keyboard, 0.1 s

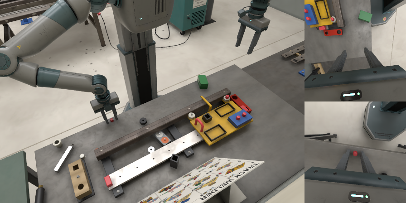R -262 819 593, 0 100 0, 88 0 47, 40. L 442 577 843, 0 100 0, -48 0 88, 69. Base. Camera 835, -4 76 65, 100 5 0

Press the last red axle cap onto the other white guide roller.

-
